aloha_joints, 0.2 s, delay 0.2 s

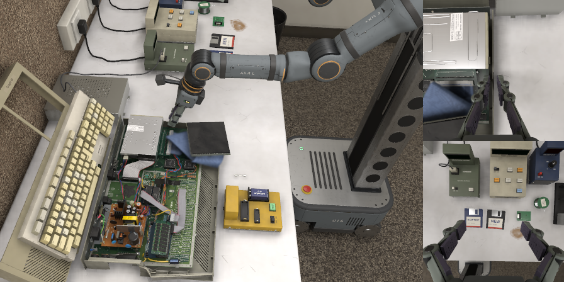R joints 24 0 106 1 -110 0, 568 -218 215, 35 0 -94, 0 -100 0, 106. L joints 38 4 52 4 -68 -2, 690 254 50, 38 0 -93, 0 -100 0, 15. Torso joints 721. Camera 566 1093 926, 0 -65 -76, -100 -5 4
[0.670, 0.070, 0.912, 0.069, -1.191, -0.043, 0.14, 0.423, 0.008, 1.853, 0.011, -1.914, 0.005, 1.00, 0.721]

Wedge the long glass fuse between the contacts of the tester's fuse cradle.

[0.635, 0.113, 1.175, 0.108, -1.453, -0.041, 0.14, 0.424, 0.005, 1.853, 0.008, -1.914, 0.003, 1.00, 0.721]
